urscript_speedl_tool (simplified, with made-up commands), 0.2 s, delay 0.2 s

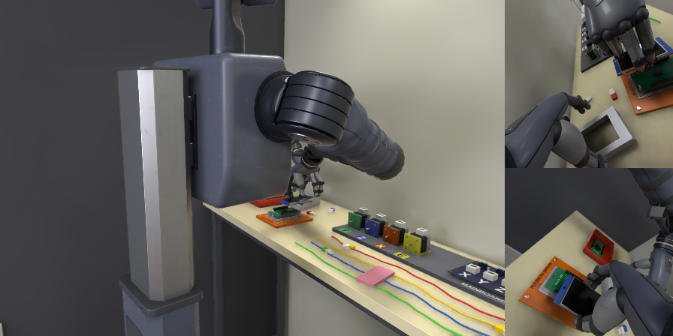R 141 363 1271, 0 100 0, -47 0 89, 50, tips 15 11 124, 24 76 126, 7 76 126, -10 43 56, -22 42 51. L 198 380 1431, 0 100 -1, -73 0 68, 89, tips 15 5 124, 24 -99 125, 7 -98 125, -10 -40 66, -21 -39 59. Base. Camera 440, 0 20 98, 100 0 0

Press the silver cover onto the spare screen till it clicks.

right: speedl(in_tool([0.014, 0.015, 0.024, 0.00, 0.00, 0.00]), a=5)
right: rq_move(162)
right: set_thumb([0.000, 0.000, 0.000])
right: set_index([0.000, 0.000, 0.000])
right: set_middle([0.000, 0.000, 0.000])
right: set_ring([0.000, 0.000, 0.000])
right: set_little([0.000, 0.000, 0.000])
left: speedl(in_tool([0.000, 0.000, 0.000, 0.00, 0.00, 0.00]), a=5)
left: rq_move(19)
left: set_thumb([0.000, 0.000, 0.000])
left: set_index([0.000, 0.000, 0.000])
left: set_middle([0.000, 0.000, 0.000])
left: set_ring([0.000, 0.000, 0.000])
left: set_little([0.000, 0.000, 0.000])
set_base([0.000, 0.000, 0.00])
